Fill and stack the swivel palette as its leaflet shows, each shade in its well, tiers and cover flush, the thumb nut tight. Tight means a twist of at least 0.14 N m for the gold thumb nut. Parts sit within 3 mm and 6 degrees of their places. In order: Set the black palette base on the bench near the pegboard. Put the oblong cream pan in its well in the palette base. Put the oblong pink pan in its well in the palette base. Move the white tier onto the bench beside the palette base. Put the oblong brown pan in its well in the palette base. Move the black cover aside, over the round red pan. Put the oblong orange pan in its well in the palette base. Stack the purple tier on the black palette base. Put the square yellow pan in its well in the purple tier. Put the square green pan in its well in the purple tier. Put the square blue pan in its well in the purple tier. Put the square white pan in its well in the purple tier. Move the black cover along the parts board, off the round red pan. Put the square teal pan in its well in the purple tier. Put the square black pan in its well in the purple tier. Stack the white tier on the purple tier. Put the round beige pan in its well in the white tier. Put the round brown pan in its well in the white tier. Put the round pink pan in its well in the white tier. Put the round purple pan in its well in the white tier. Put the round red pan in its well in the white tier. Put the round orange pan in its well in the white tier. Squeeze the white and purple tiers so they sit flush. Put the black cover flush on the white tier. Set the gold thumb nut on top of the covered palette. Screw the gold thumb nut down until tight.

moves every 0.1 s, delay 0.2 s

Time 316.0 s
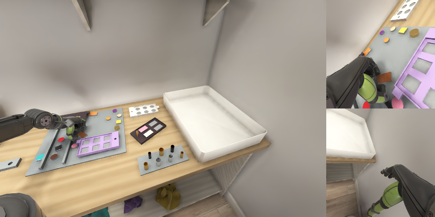C538 R604572283500600500538500592096t515488623i521606624m504606625r487607622l472604602e631550197 L392626367500600500486500401022t517479606i516427608m506456574r490460566l478461559e374551274

L501499501
L502499501
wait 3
L502503501
L503506501500501500500
L502508500
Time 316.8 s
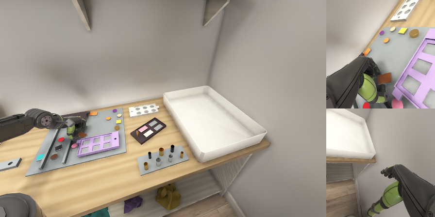C538 R604572283500600500538500592096t515488623i521606624m504606625r487607622l472604602e631550197 L392626367500600500486500401022t517479606i516427608m506456574r490460566l478461559e374551275

L501509500
L501508500
L501505500
L501501500501500501500
Li500499500
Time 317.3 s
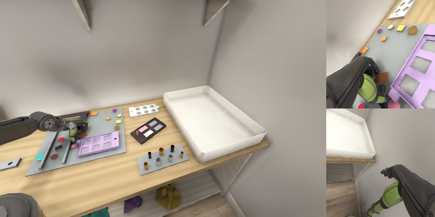C538 R604572283500600500538500592096t515488623i521606624m504606625r487607622l472604602e631550197 L393630368500600500485500401022t517479606i516427608m506456574r490460566l478461559e375551277

L501500499500500500500
hold
L500500500
hold
hold
